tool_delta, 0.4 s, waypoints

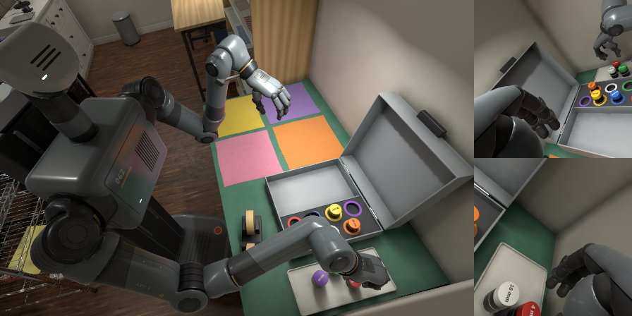R 235 742 115, 0 99 -17, 100 0 -4, 47, tips 16 15 124, 26 78 125, 6 78 125, -13 40 66. L 40 541 565, 15 98 -9, -83 17 53, 48, tips 16 -15 123, 26 -79 125, 6 -80 125, -15 -79 121. Base. Camera 1599, -11 80 59, 99 13 0

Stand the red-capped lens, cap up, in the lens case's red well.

R505499534500500500489t501506499i500497499m500496499r500500499 L500500500500500500501t500500500i500501500m500501500r500501500 B500500500
